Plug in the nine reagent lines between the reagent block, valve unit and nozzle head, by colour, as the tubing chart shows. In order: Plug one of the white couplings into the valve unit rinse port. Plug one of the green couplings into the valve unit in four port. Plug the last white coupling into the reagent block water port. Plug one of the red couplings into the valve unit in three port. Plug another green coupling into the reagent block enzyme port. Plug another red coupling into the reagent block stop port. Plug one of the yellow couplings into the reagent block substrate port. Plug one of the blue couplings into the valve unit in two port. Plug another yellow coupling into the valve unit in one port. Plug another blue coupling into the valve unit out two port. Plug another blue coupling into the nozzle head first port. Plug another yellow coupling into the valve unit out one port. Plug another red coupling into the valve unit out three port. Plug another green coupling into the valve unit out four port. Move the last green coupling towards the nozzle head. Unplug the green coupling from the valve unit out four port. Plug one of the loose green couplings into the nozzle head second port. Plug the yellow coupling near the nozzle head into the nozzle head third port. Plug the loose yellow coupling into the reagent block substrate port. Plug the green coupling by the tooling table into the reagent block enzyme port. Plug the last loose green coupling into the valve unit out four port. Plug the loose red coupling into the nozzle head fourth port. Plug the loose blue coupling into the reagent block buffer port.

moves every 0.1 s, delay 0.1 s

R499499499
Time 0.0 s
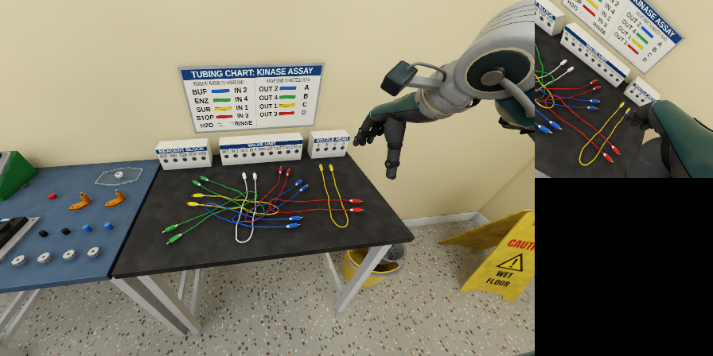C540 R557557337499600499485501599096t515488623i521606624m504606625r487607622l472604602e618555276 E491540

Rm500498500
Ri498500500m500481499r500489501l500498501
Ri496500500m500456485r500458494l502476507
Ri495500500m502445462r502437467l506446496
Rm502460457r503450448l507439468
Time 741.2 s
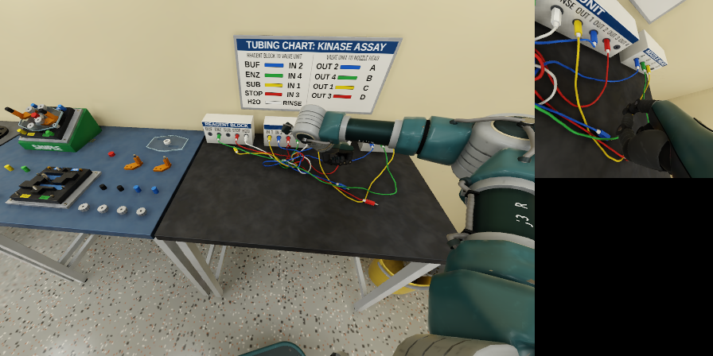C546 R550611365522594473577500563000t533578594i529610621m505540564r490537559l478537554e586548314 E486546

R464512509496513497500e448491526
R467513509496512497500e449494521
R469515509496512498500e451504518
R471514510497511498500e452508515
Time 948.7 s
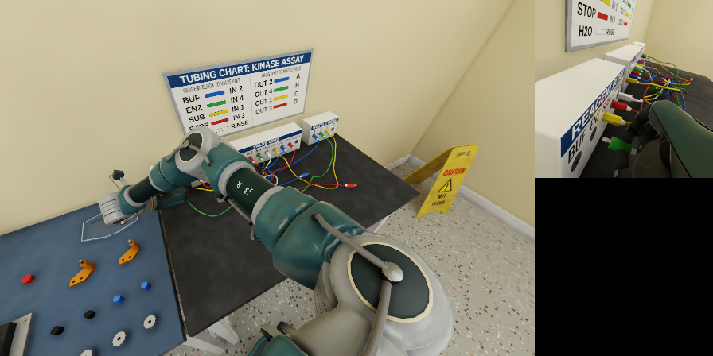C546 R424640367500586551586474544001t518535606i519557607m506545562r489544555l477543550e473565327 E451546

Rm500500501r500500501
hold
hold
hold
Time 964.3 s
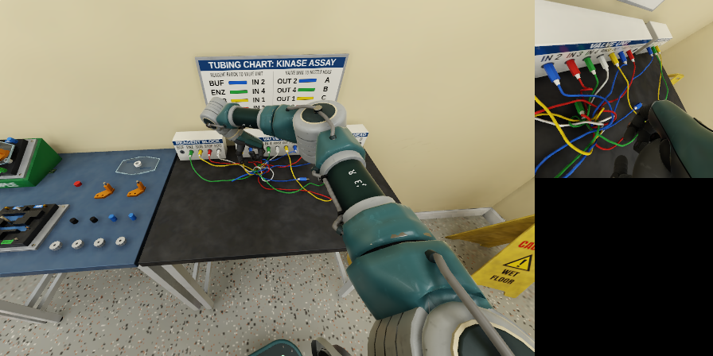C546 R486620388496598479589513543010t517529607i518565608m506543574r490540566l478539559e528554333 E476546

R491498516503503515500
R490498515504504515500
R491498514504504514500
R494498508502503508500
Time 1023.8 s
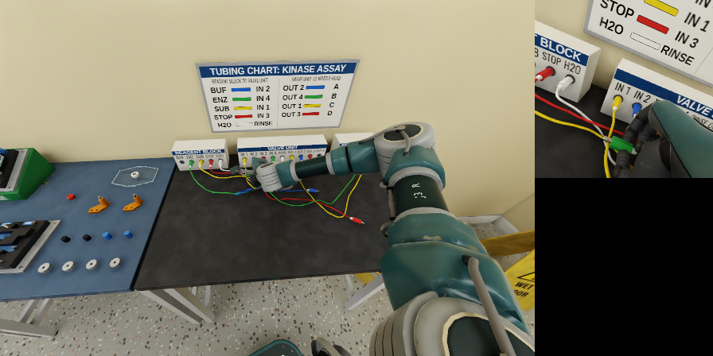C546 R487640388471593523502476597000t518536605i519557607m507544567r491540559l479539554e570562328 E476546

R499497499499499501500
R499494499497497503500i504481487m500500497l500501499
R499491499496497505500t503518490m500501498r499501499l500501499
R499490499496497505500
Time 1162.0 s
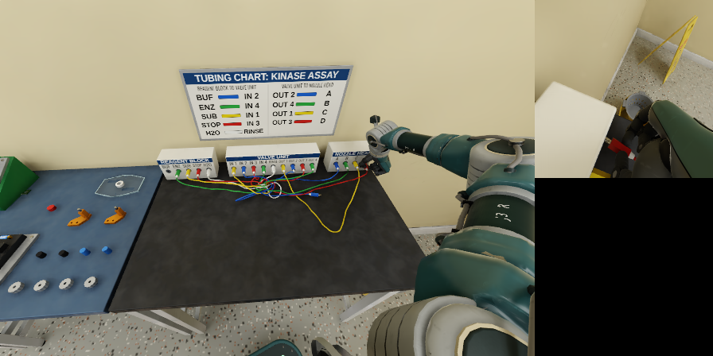C546 R602640398471592526595531500002t518534607i518557607m506545563r489544555l478542550e599556308 E476546

R500499499499500500500t504521487i504483488
R500498500497500500500t504522486i504482487
R500497502496500500500
R500497505495501500500
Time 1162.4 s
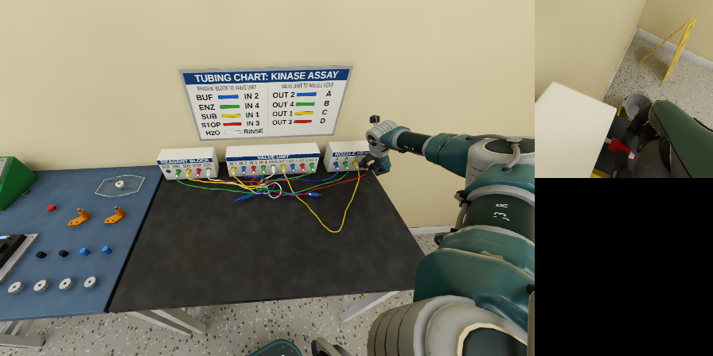C546 R602640398471593523595531499002t518534607i519557607m506545563r489544555l478542550e598556310 E476546

R498497508496502500500
R497498510499503500500
R497498509500504500500
R497498510
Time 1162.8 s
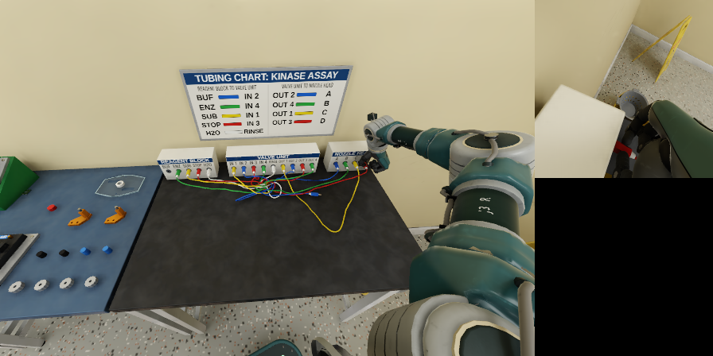C546 R602639401471594520595530495001t516535607i519557607m506545563r489544555l478542550e594557314 E476546

R497498510500503501500
R497498509t506521486i504482488
R496497508501501500500
R495498507
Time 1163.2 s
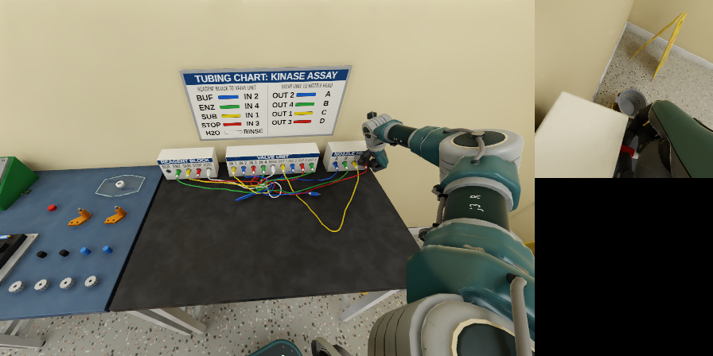C546 R602639402472594521595531491001t512535607i518558608m506545563r489544555l478542550e592557316 E476546

hold
hold
hold
R496499508
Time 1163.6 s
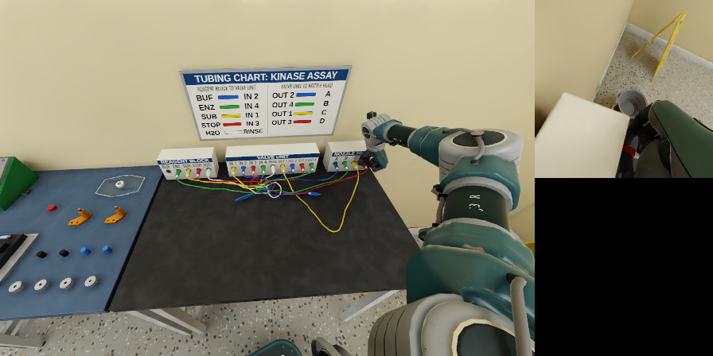C546 R602639403472594521595530491001t512536606i518558608m506545563r489544555l478542550e591557316 E476546

hold
R496499508
hold
R496498507
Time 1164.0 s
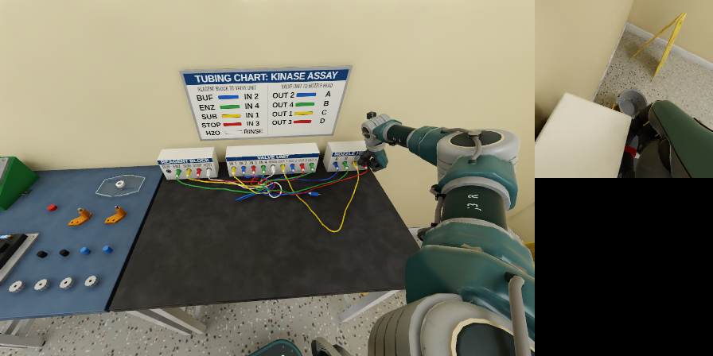C546 R602639403472594521595530491001t511536606i518558608m506545563r489544555l478542550e591558317 E476546

R496497507
hold
hold
hold
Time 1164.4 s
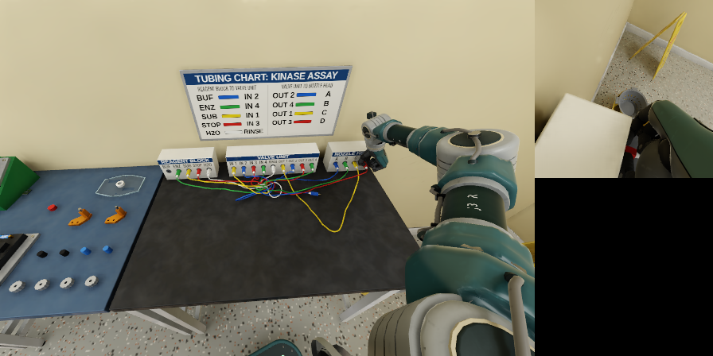C546 R602639403472594522595530491000t511536606i518558608m506545563r489544555l478542550e590558317 E476546

hold
hold
R496498505
hold
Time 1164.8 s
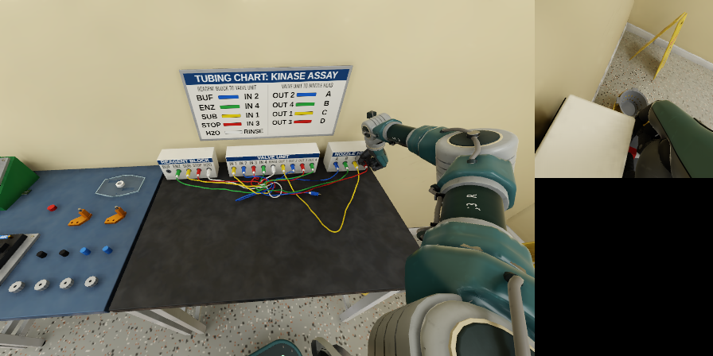C546 R602639403472594521595530491000t511536606i518558608m506545563r489544555l478542550e590558317 E476546

R496498505
R496498506
hold
hold
R497497505
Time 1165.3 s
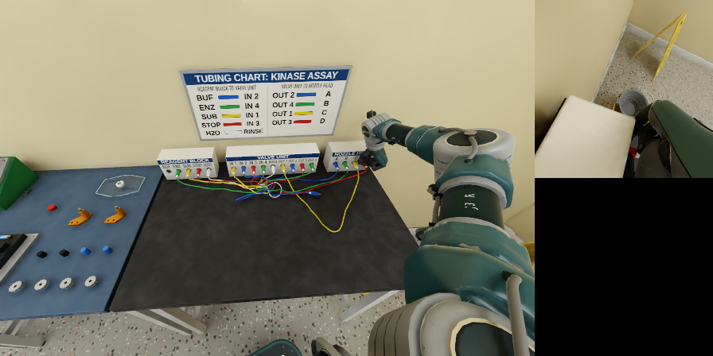C546 R602639404472594521595530491000t511536606i518558608m506545563r489544555l478542550e590558317 E476546

hold
hold
R496497502t508517490i504483489
R496497500t504508496i502492496
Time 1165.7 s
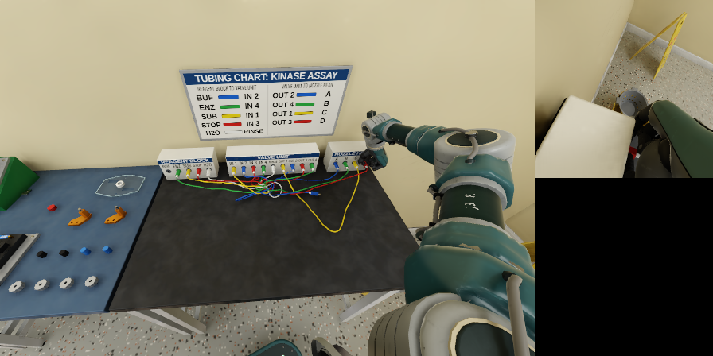C546 R602639404472594521595530491000t511536606i518558608m506545563r489544555l478542550e590558317 E476546

R497497500t500499500i500500499
Ri500501500
R497497500t500497500i499502500
Rt500497501i500502500
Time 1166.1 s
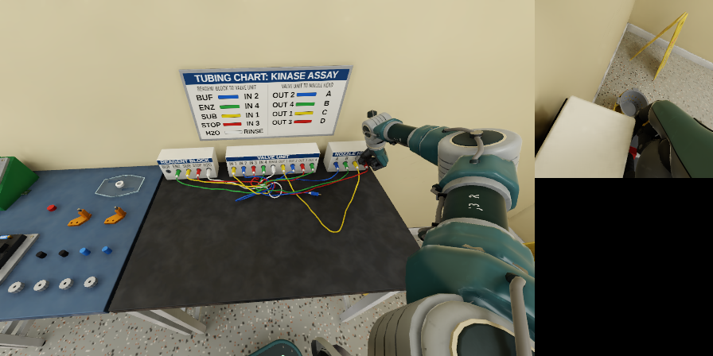C546 R602639403472594522595530491002t511535606i518560609m506545563r489544555l478542550e591557315 E476546

Rt500495500i499504499m500500501
R499497497t503496500i499505499m500499505r500499502l500499501
R501492495t505497500m500498507r500499505l501498505
R504486491t505498500i500501500m500499507r500497508l501497505
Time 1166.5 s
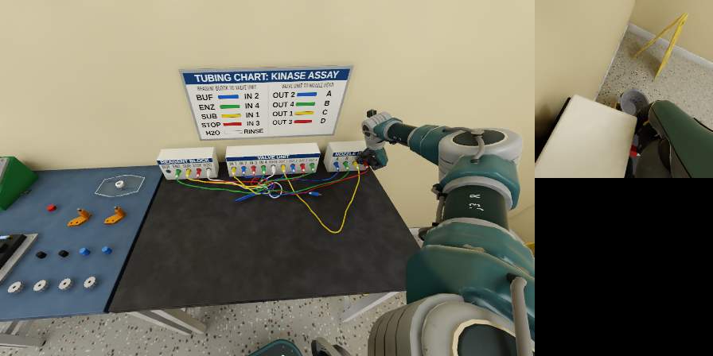C546 R602638403472593522595531491009t512530606i517565608m506544566r490543556l478541551e592556314 E476546

R506478484500502500500i500499500m500500506r500499504l501499506
R509472477500505500500t502500500r500500502
R513465469501514501500m500500503r500500502l500500503
R516460463502523502500
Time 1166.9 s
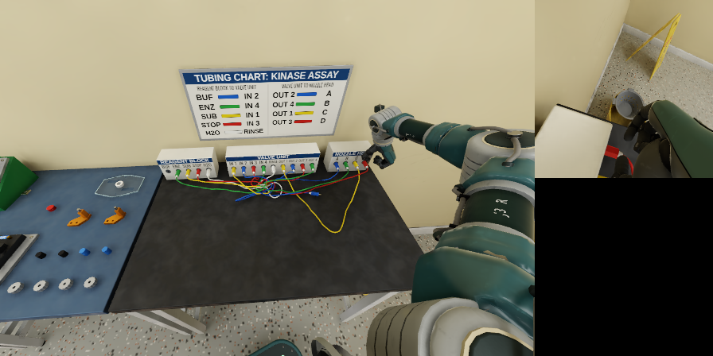C546 R605628396473593523594531486010t517529606i517565608m506543573r490542562l479539558e602553305 E476546

R518460457502529502500r500500502
R520462454502533502500r500500502
R521467451503536501500l501500501
R522471449503538501500r500499501
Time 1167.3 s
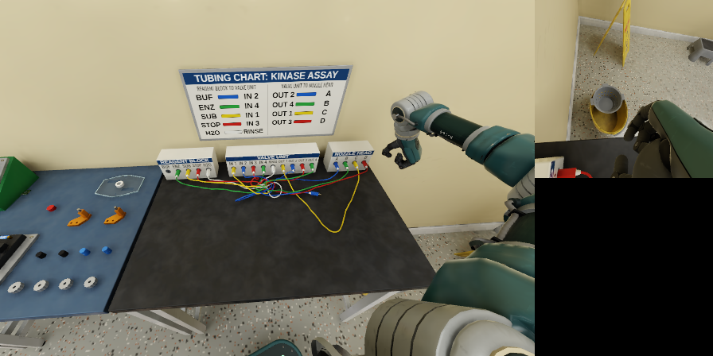C546 R614612379484592537579535449009t517530606i517565608m506543574r490541565l478539559e612555290 E476546

R523477447503540501500
R524483446503541500500e511519470
R525492445503542500500e510521469
R524501445503541500500e510512465
